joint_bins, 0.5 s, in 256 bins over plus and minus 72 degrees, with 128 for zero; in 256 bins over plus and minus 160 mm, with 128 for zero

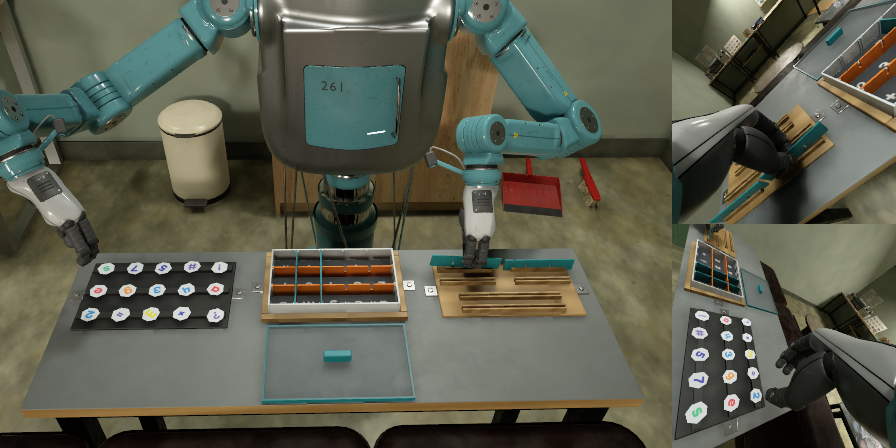R joints 45 54 -1 81 78 -93 -44, 520 -452 138, 0 0 -100, 71 71 0, 33, tips 15 23 125, 24 70 125, 7 70 125. L joints 34 44 -43 132 20 -91 56, 447 197 34, 0 0 -100, -100 0 0, 0, tips 14 -41 124, 20 -54 124, 4 -54 127. Torso joints 255. Base. Camera 1209 -75 784, -75 3 -66, 3 100 1

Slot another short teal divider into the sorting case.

128 128 128 128 128 128 128 86 128 128 128 128 128 128 128 128 128 128 128 128 128 128 128 128 0 130 123 125 128 128 128 128 128 128 128 128 128 128
